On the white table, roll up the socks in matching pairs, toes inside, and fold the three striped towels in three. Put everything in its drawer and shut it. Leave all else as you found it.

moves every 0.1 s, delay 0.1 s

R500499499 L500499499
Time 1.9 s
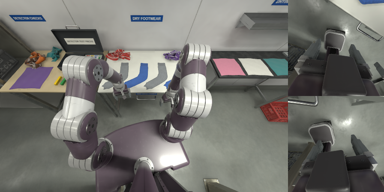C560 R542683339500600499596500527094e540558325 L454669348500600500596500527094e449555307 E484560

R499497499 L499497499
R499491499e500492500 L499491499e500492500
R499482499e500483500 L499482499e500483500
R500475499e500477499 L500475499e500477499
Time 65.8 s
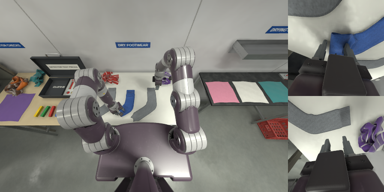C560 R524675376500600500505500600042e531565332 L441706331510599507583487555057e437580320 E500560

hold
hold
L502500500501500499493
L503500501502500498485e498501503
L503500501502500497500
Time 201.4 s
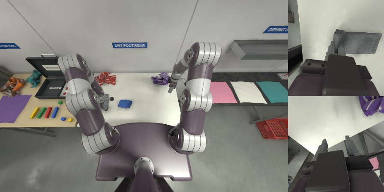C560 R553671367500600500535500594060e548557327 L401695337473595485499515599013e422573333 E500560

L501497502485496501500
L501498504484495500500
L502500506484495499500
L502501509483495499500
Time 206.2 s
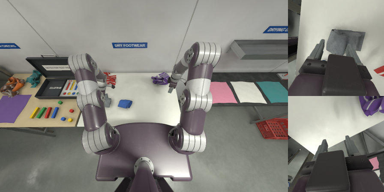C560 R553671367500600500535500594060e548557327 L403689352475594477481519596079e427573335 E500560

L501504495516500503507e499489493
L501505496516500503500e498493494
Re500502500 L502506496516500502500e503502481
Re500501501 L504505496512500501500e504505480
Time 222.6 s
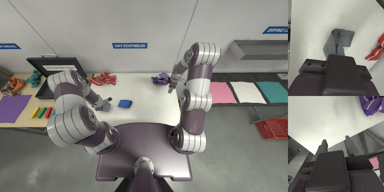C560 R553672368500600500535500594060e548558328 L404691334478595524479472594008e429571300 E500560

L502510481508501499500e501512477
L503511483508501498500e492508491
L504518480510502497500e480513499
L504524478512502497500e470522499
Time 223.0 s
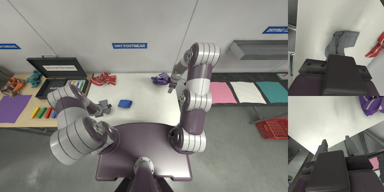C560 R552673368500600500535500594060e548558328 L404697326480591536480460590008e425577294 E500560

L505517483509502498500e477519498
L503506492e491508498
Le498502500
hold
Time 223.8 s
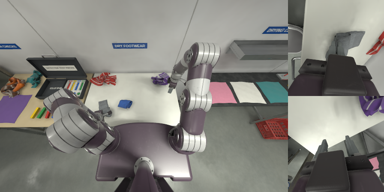C560 R553672368500600500535500594060e548558328 L405701323482588544481454586015e420582294 E500560

L499496506500500500500e498497507
Re500500500 L500495501499500500503e498494506
Re500501500 L502489494497499500500e499488503
Re499501500 L503484487495499500500e502481500
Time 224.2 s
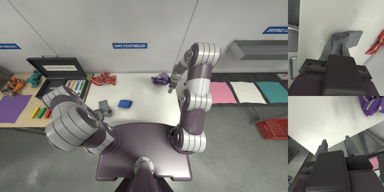C560 R553672368500600500535500594060e548558327 L405699324482589542480455587033e419578296 E500560

Re500500500 L504480485494499501500e506477497
Re501500500 L503481486494499501504e507477498
L500486497490499501500e512482504
L497491511487499501500e515487513
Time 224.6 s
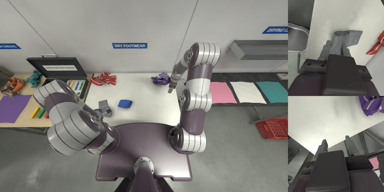C560 R553672368500600500535500594060e548558328 L406691320480593532480464591037e422569296 E500560

Re500500500 L496493526486499500500e509491528
L496495534486499499503
L496497532488500499500
L496499526491500499500
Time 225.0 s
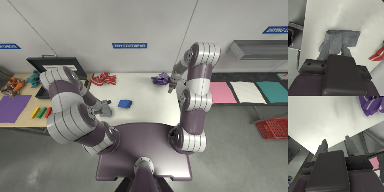C560 R553672368500600500535500594060e548558327 L404689331481597513479483596040e422566312 E500560

L495498523493499500500
L496498521494499500505
L496501518496500499500
L495504517497500497500
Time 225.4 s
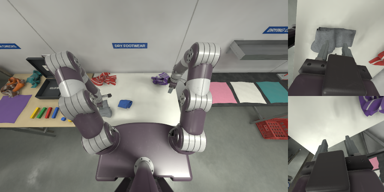C560 R553672367500600500535500594060e548558327 L403690340482598503478493597045e419565326 E500560

L495505517498500497500
L495505517498500497500
L497502513499500497500
hold
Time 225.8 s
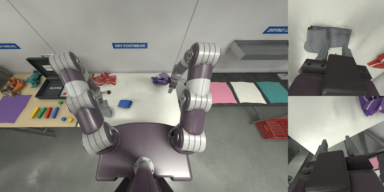C560 R553672367500600500535500594060e549558327 L401692346487599499477498597045e418569329 E500560

hold
L499501503500501499505
L497508511498500497500
L495513517497500496500
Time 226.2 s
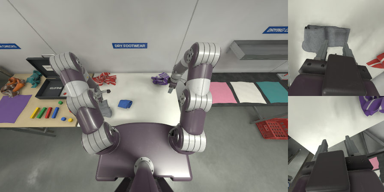C560 R553672368500600500535500594060e548558327 L400694349490599498478500597050e417571331 E500560

L496514519497500496500
L498510512
L500504504
hold
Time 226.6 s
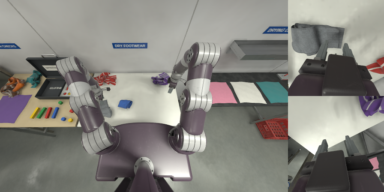C560 R553672367500600500535500594060e549558327 L400698354493600495478504597050e416577333 E500560

hold
hold
hold
L497500500502497503500
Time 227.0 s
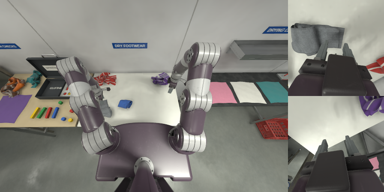C560 R553672367500600500535500594060e548558327 L400698355493600495478503597050e416577333 E500560

L494501499505495507503
L495501498506494509500
L498500499506494510500
L498499501507496507500
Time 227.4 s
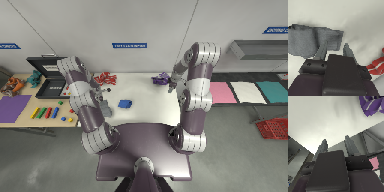C560 R553672367500600500535500594060e548558327 L397699354482598501470494595053e418577334 E500560

L500500501509498501500
L500500500509500498500
Re499501501 L501499499509501497500e495501487
L501499498509501497500
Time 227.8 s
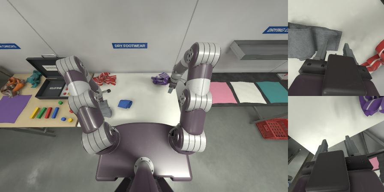C560 R553672367500600500535500594060e549558327 L397699355482598513469482593053e416576331 E500560

L502500496508501496500
L503501494507501496500
L502501495503500497500
L502502496498500497500
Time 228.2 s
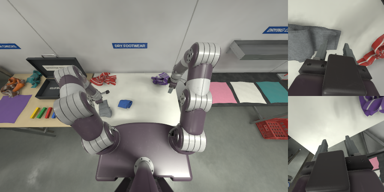C560 R553672368500600500535500594060e548558328 L397699355486596523469474592053e418580320 E500560

L501503499495500496500
L500503500494501496500
L501503499494501496500
L502506498492500495500
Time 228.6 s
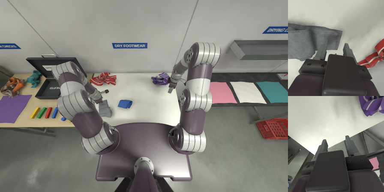C560 R553672367500600500535500594060e549558327 L397701355492599515469484594053e413578328 E500560

L501508497490500495500
L499511498488500495500
L498512501487501494500
L499510501489501494500
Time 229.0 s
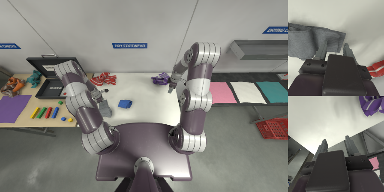C560 R553672367500600500535500594060e548558327 L397706355501600498469503595053e410584333 E500560

hold
hold
L500503500
hold
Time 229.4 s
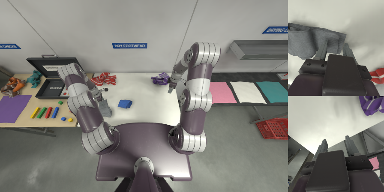C560 R552672368500600500535500594060e548558328 L397706355504600493469508595052e409586334 E500560

L500503499499500499491
L501502498
L502502496498500499492
L502502494498500499500
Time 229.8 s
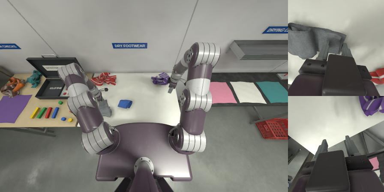C560 R553672368500600500535500594060e548558327 L397706355504600492469509595036e410586333 E500560

L502502494498500499491
L503502493498500499500
L502501493498500499490
L503501492497500499500
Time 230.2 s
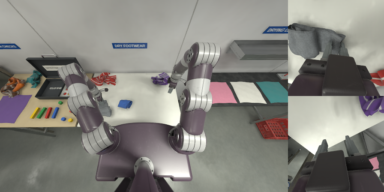C560 R553672367500600500535500594060e548558327 L398706353505599489469512594017e410586333 E500560

L502501495498500499491
L502501496498500499500
L502501496
L502501495498500499500
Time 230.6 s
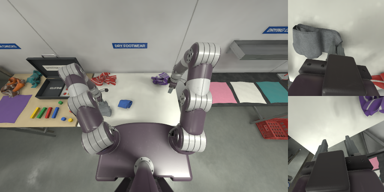C560 R553672368500600500535500594060e548558327 L398706352506599486470515594008e410587333 E500560

hold
hold
L501501498
hold
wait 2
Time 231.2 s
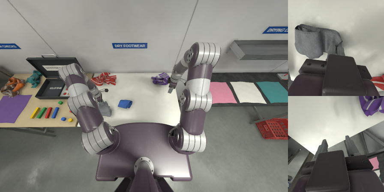C560 R553672367500600500535500594060e548558327 L398706351507599485470517594008e410587333 E500560

L500485506505502502500
L499468514509504503500
L499459516511505504500
L499460513511505504500
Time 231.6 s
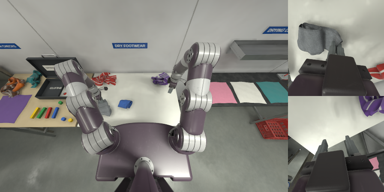C560 R553672367500600500535500594060e549558327 L398696355502600494474506596008e413577330 E500560

L499461510510506505500
L499462506510506504500
L499464502508506503500
L498465498506507501500
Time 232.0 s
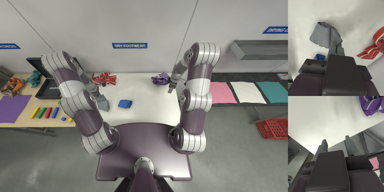C560 R553672367500600500535500594060e548558327 L397680358496600509482491598008e416562323 E500560

L498465496504508501500
L498466493504508501500
L499466491504507501500
L499467490504507501500
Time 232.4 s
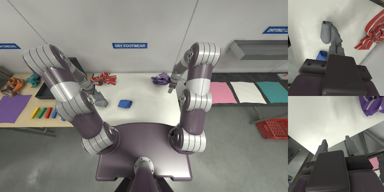C560 R553672367500600500535500594060e548558327 L397666356496599516493484598008e419551314 E500560

L499467489504508500500
L498467489504508500500
L498467488504508501500
L498468488504508501500
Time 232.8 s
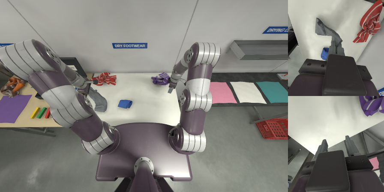C560 R553672368500600500535500594060e548558327 L396652351497597523505477597008e423542303 E500560

L498467488503507501500
L497467487503505501500
L496468485503505501500
L496468484503505501500
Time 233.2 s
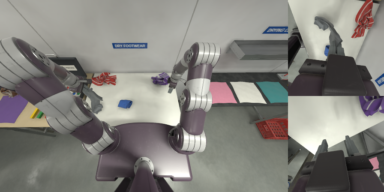C560 R553672368500600500535500594060e548558327 L394638346497596528514472595008e427535291 E500560

L495468484503505501500
L495468482503505501500
L494468481503505502500
L494468481504505502500
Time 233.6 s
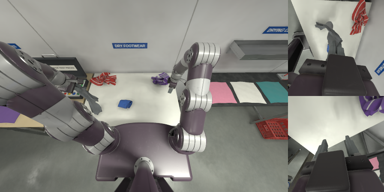C560 R553672368500600500535500594060e548558328 L392625339497594534522468592008e434531280 E500560

L493468480503505501500
L493468478503505501500
L493468478503505501500
L493471479503505501500
